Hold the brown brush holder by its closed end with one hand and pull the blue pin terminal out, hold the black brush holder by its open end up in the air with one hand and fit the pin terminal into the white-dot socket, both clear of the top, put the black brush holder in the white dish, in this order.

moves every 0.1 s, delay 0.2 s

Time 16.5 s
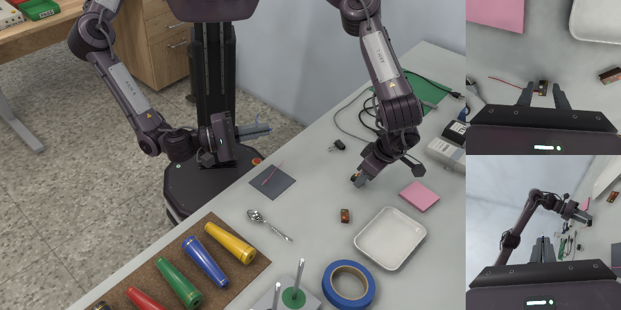C545 R522667432598488514516595473004e415627471 L589715433484597518428501430024e578618486

hold
hold
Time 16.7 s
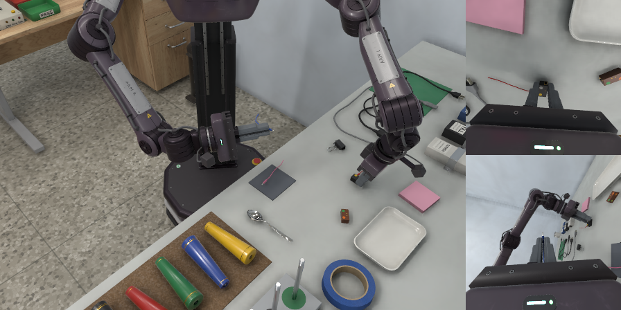C545 R522667432598488514516595473004e415627471 L589715433484597518428501430018e578618486

hold
hold
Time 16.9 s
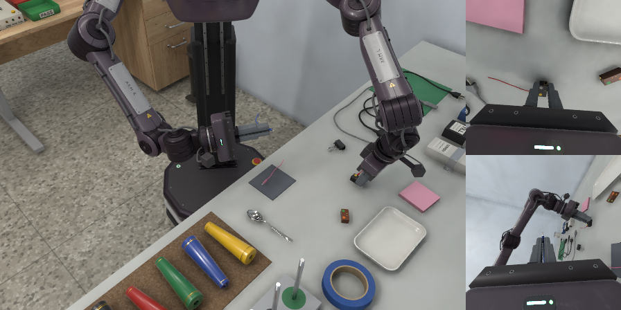C545 R522667432598488514516595473004e415627471 L589715433484597518428501430017e578618486

hold
hold
hold
L499498504
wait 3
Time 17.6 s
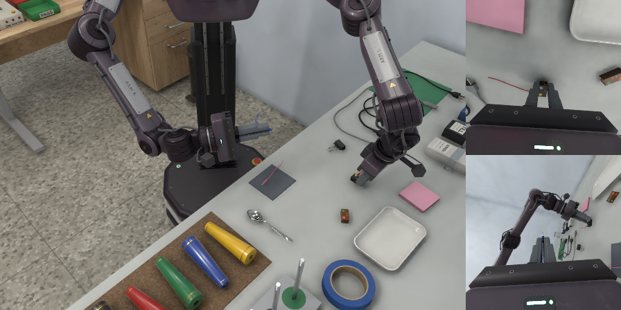C545 R522667432598488514516595473004e415627471 L589715433484597518428501430017e578618486

L497486503500499501500e506488502
L495475503499498503500e515481505
L490469503499495510500e512481505
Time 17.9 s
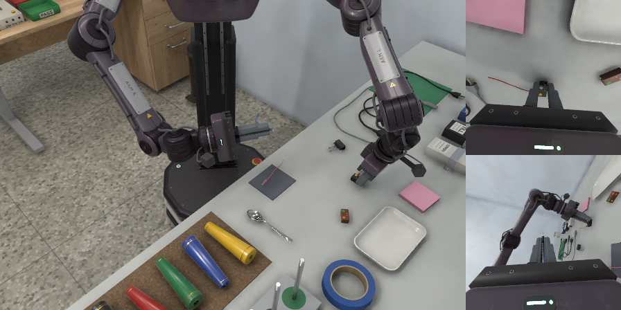C545 R522667432598488514516595473004e415627471 L589715433483597518428501430017e580615487

L484468501499490517500e509485504
L481470498498488521500e509492506
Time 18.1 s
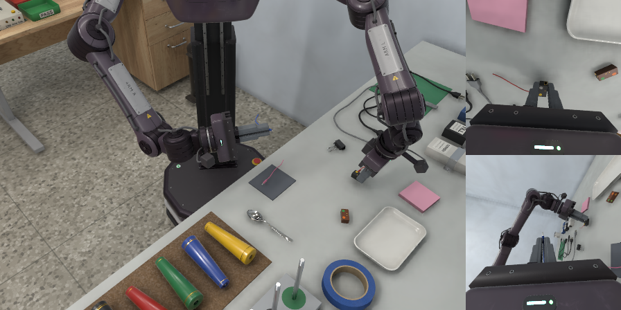C545 R522667432598488514516595473004e415627471 L588710432481597517429499429017e583613488

L479475498498488523500e509497507
L479478498498487523500e512502509
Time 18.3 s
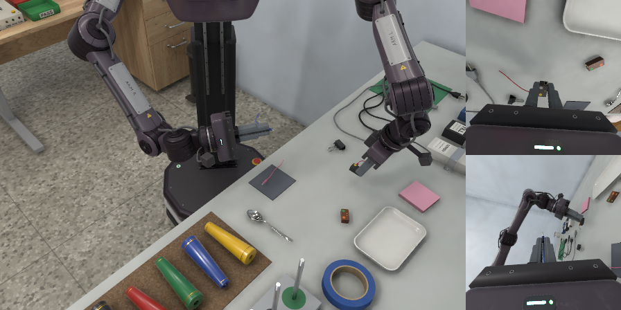C545 R522667432598488514516595473004e415627471 L584702432464593513437487423017e588608491

L480477497498487523500e513503512
L481476497498488523500e513506514
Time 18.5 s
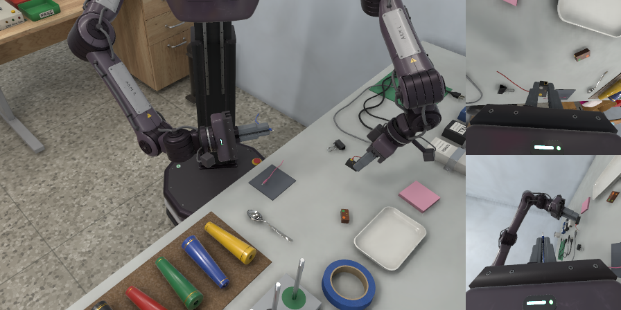C545 R522667432598488514516595473004e415627471 L580697431448585508448476418017e592608494

L481476497498488523500e513511516
L481476497498487523500e514518518
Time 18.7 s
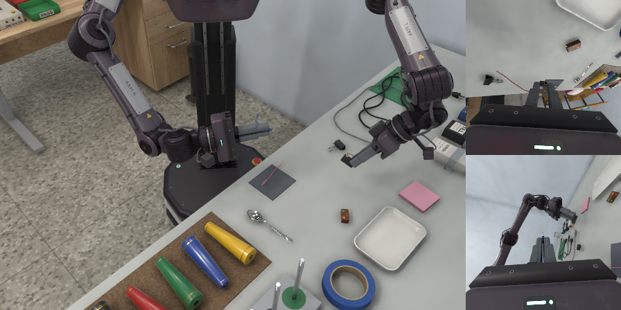C545 R522667432598488514516595473004e415627471 L576692429433575501462466414017e596608498

L482475496498487523500
L483476496498487523500
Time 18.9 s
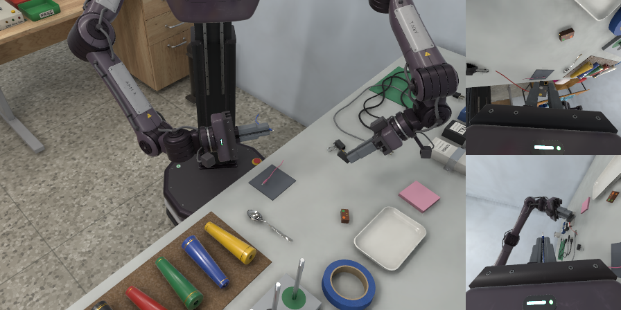C545 R522667432598488514516595473004e415627471 L572686428422562493476460412017e599612503

R500499501 L482475495497487523500
R507499497 L483475495497487523500
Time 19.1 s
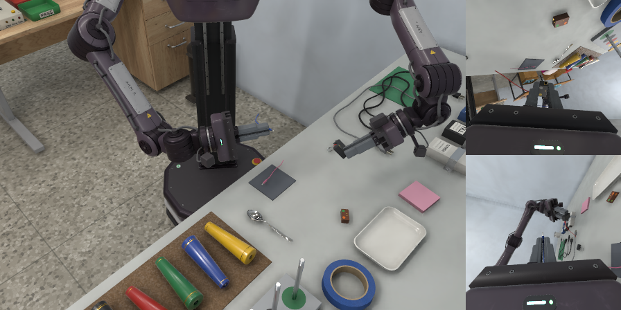C545 R522667432598488514516595473004e415627471 L569681427413547484492456411017e603617509

R516499492 L484475496498487522500e507531535
R525499488 L485476496498487522500e505530536
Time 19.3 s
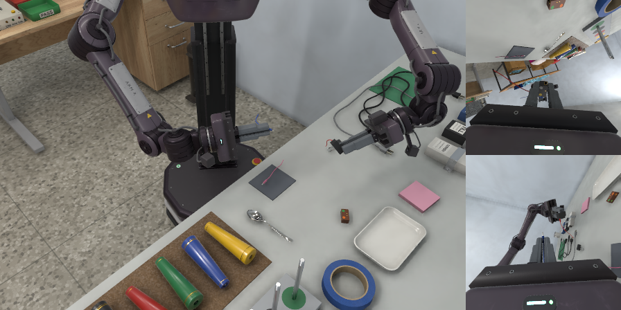C545 R523667431598488514516595473004e417628471 L565676425409531474509454412017e605624516

R532498486500501500500 L483475496498487522500e498534534
R532494492 L480477496498488522500
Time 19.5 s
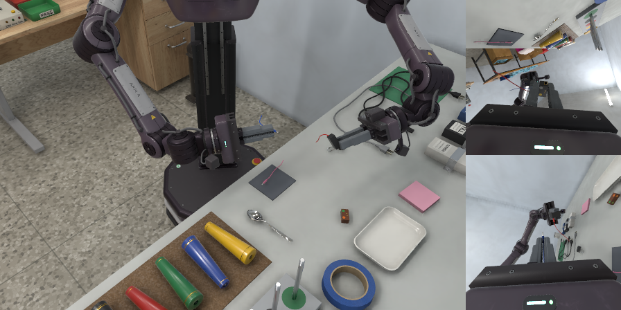C545 R527667429598488514516595473004e423631471 L562670424408516465525456414017e607630525

R528489501 L478479497498488521500
R521487505 L478483499498490516500
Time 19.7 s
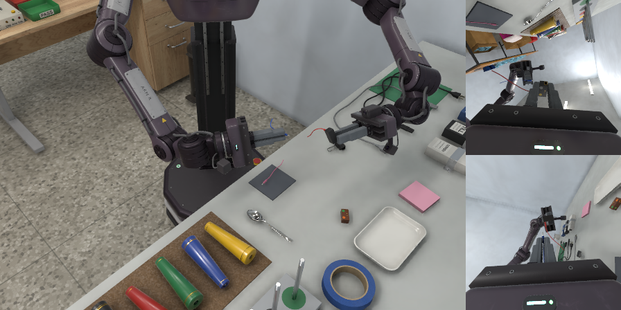C545 R535666426598488514516595473004e430633472 L559665423410500457539460417017e605638532

R514489507 L481488500499493511500
R507493505 L488494501499496506500
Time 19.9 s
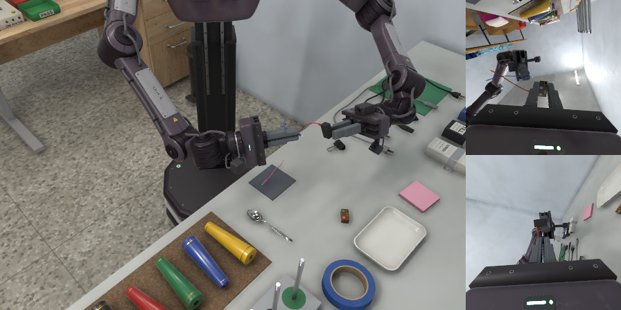C545 R541664426598488514516595473004e432631471 L554661422415487450552466422017e601646537

hold
hold
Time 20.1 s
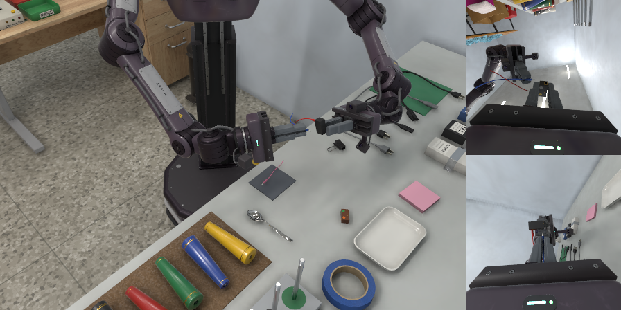C545 R544662427598488514516595473004e432630471 L550659422418481446557469424017e599650539

R499499502
hold
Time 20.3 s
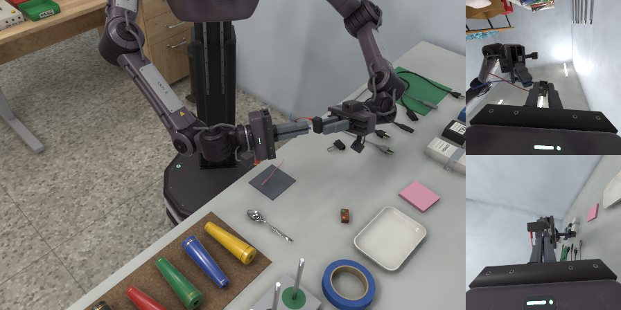C545 R544662427598488513515595473004e433630471 L550659422419480446558469425017e599650539

hold
R498498502 L499499500
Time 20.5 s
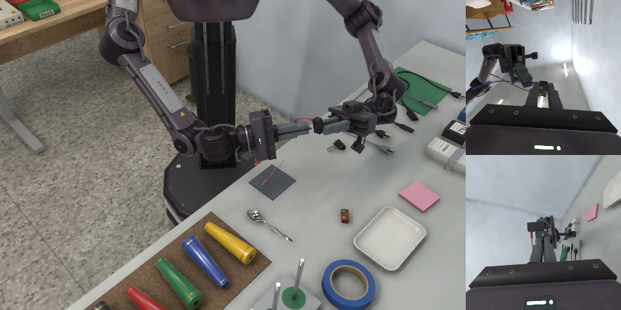C545 R545662427598488513515595473004e433630471 L550659422419480446558469425017e599650539

R498498502 L499499499
R498498502
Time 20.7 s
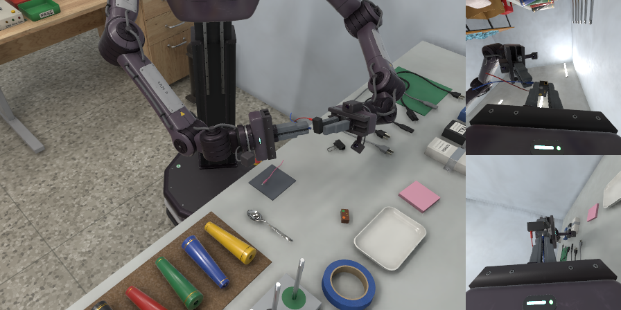C545 R544662428598488513515595473004e432630471 L550659422418480446558469425017e599650539

hold
hold
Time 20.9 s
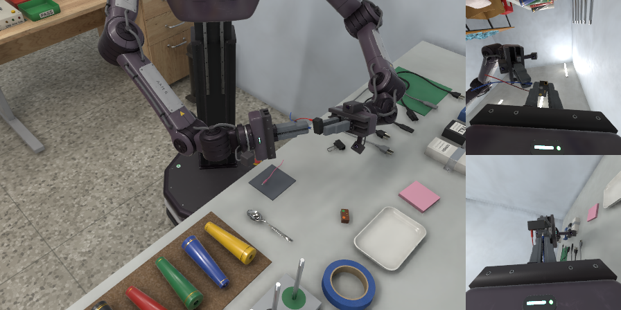C545 R544662428598488513515595473004e432630471 L550659422418480446558469425017e599650539

R499498501499499500500
R500498500
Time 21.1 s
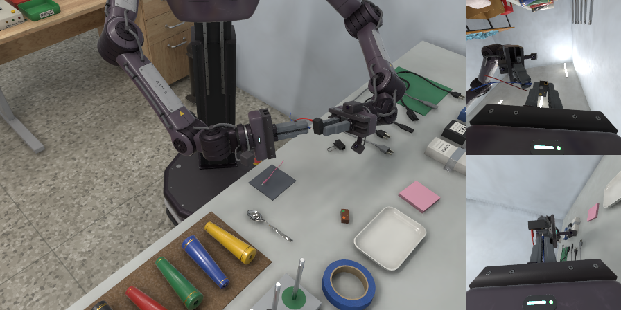C545 R544662428598488513515595473004e432630471 L550659422418480446558469425017e599650539

R501497500499499500500
hold
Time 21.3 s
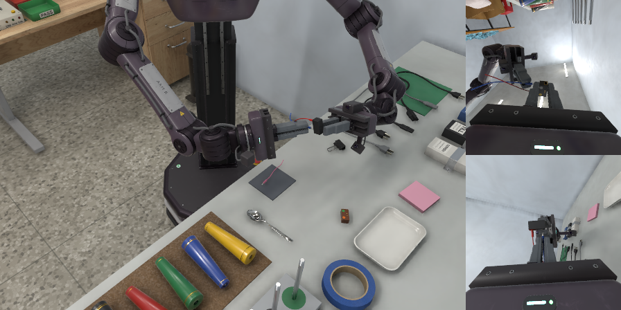C545 R544661427598488514516595473004e433630471 L550659422418480446558469425017e599650539

R500498500
R500498499
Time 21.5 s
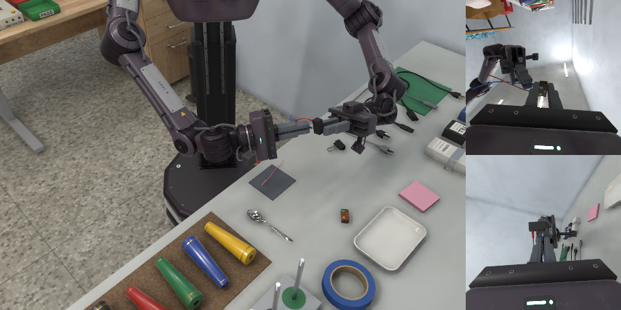C545 R545661427598488515516595472004e433630471 L550659422418480446558469425017e599650539

R501497499
R501497499
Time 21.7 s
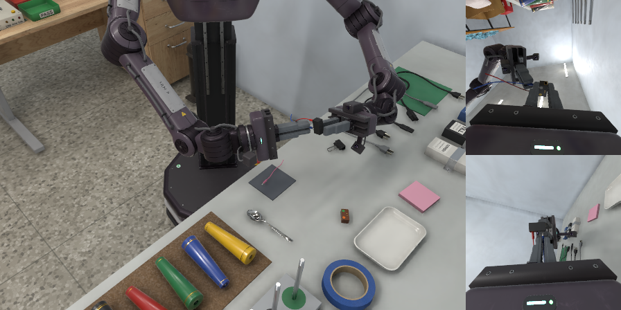C545 R545661427598488515516595472004e434630471 L550659422418480446558469425017e599650539

hold
hold
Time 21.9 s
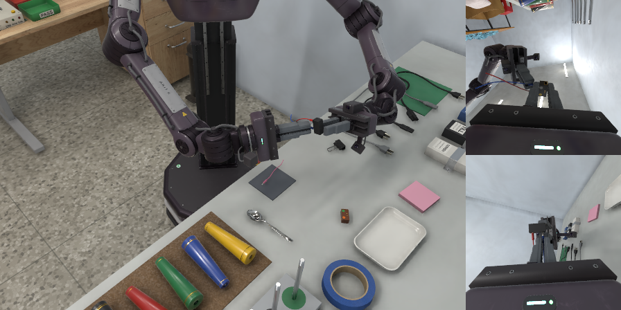C545 R546661426598488515516595472004e435631471 L550659422419480445558469425017e599650539

R499498501
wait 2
R501497499
R502496497
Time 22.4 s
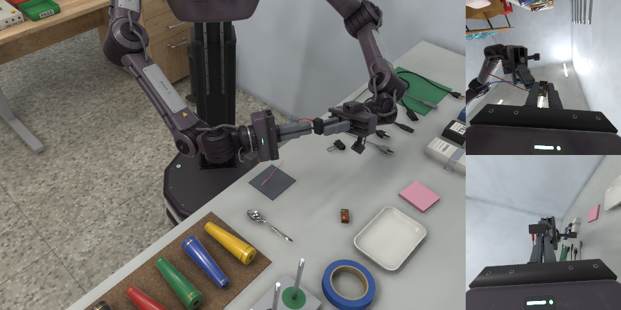C545 R546661426598488515516595472004e435631471 L550659422419480445558469425017e599650539

R503496496
R503496496
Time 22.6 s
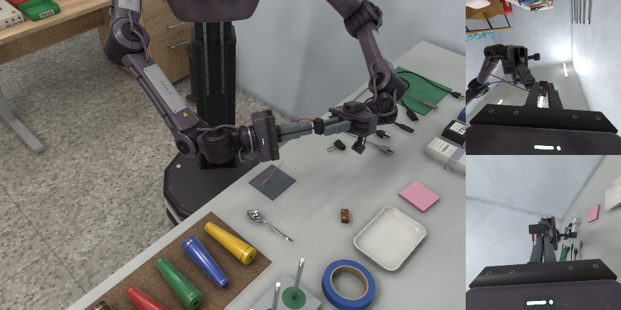C545 R546660425598488516516595472004e436631471 L551659421419480445559469425017e599650539

R502496496500501499500
R502496497
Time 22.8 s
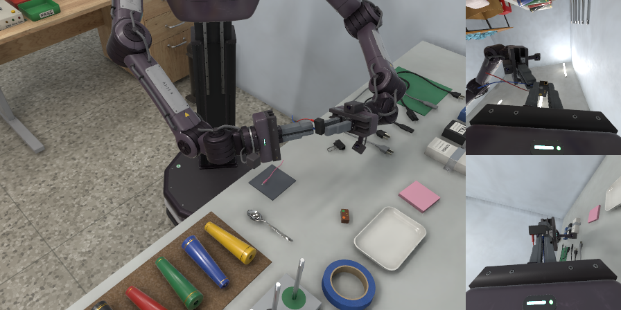C545 R547660425598488516516595472004e437632472 L551659421419480445559469425017e599650539

R501497498
hold
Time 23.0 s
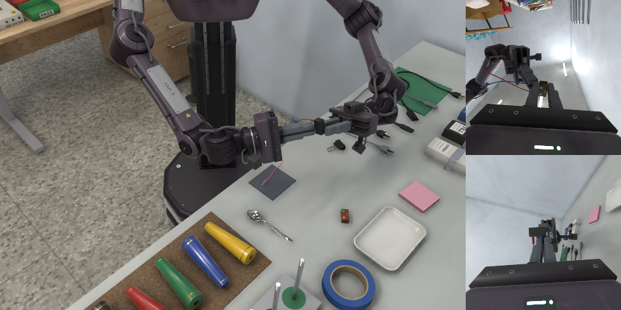C545 R547660424598488516516595472004e438632472 L551659421419480445559469426017e599650539

R498498501
R497499503
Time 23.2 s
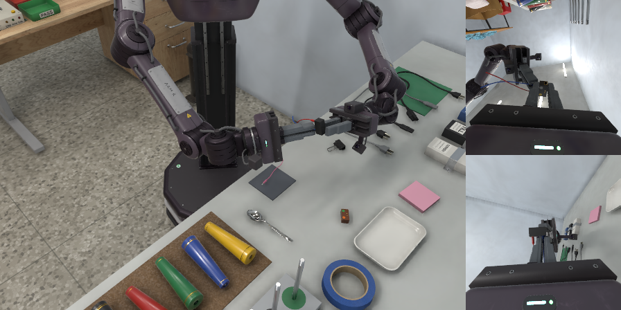C545 R547660424598488517516595472004e439633472 L551659421419480444559469426017e599650539

R496499504
R497499504
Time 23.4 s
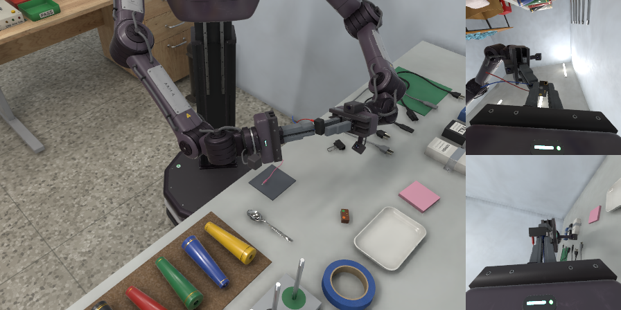C545 R547660424598488516516595472004e438632472 L551659421419480445559469425017e599650539

hold
R498499503 L499499501
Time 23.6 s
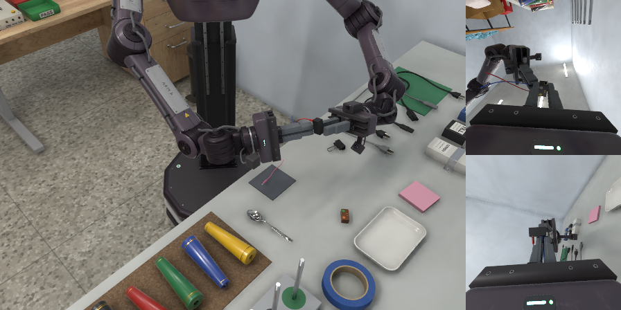C545 R546660425598488515516595472004e436632472 L550659422418480446558469425017e599650539

hold
L499499501500500500500
R498498502500500500510
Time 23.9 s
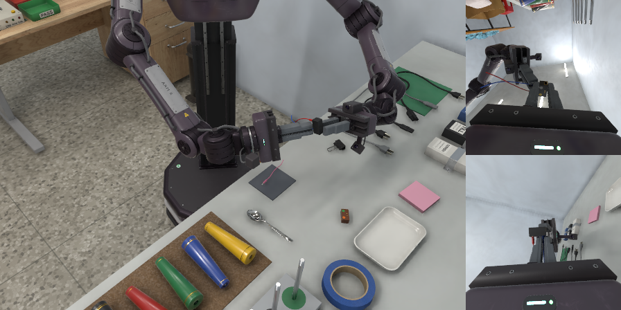C545 R546660425598488515516595472004e436632472 L550659422418480446558469424017e599650539

R499498502500500500505
hold
hold
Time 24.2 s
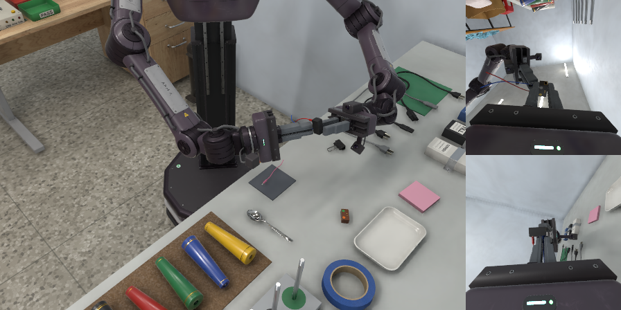C545 R546660425598488515516595472004e436631471 L550659422418480446558469424017e599650538

R498499502
hold
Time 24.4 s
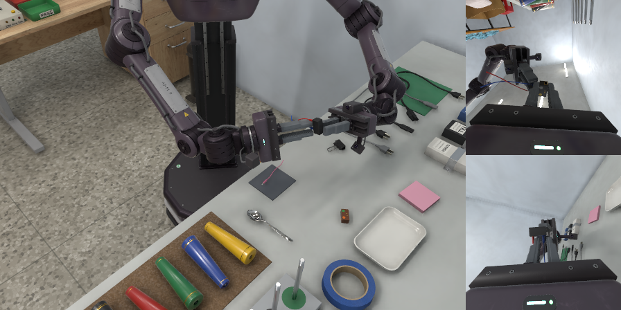C545 R546660425598488515516595472014e436631471 L550659422418480446558469424017e599650538

hold
hold
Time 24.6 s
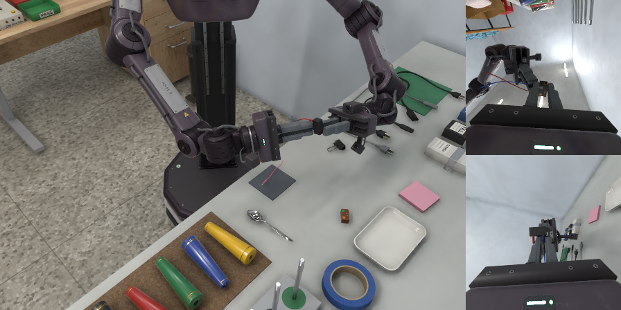C545 R546660425598488515516595472008e436631471 L550659422418480446558469425017e599650538

R492499500
R484500498 L501498501
R476501497 L509497500
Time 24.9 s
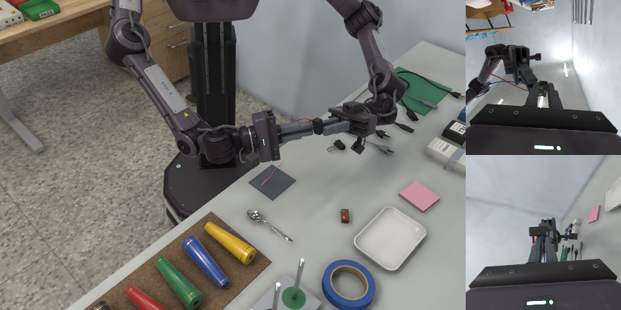C545 R546660425598488515516595472008e435631471 L550659422418480446558469424017e599650539

R474501498 L519496498502498500500
R478501499 L525501493509493501500
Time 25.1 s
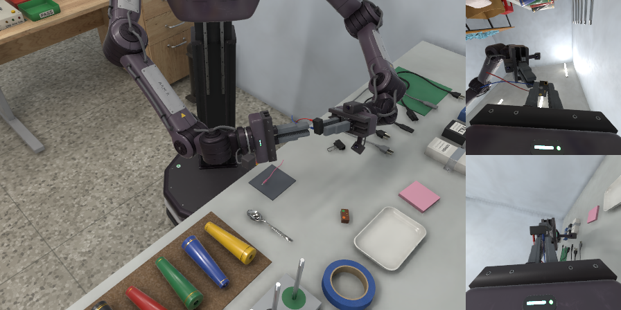C545 R542661424598488515516595472008e432631471 L551659422418480446558469424017e599649538

R485500500 L526508489515487501500
R492500502 L522511488518484501500
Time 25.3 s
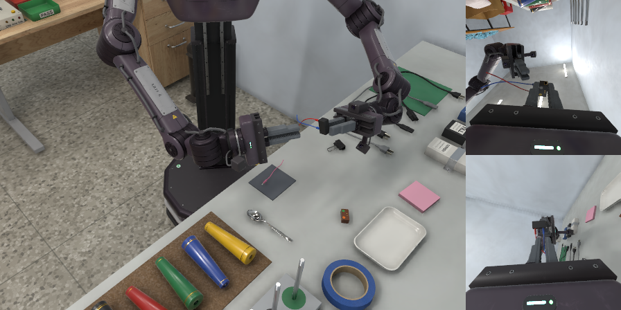C545 R536661423598488515516595472008e428631471 L556658420420481443560471425017e600649539

L518512489519484501500
L516513489519484501500
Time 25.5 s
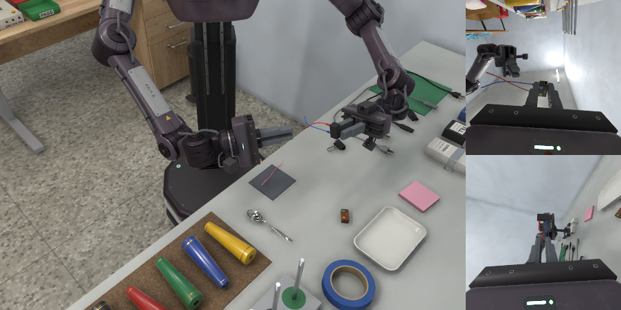C545 R534662423598488515516595472008e427631471 L562661418427489433568482429017e599650543

R498498501499500500522 L515514489519483501500
L515514490519483501500
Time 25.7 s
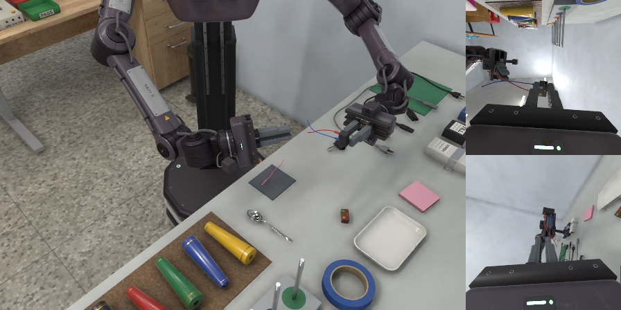C545 R534662423598488515516595472008e427631471 L566664415436499423576492436017e599651546

R499499501 L515514491519484501500
L515515491519484501500
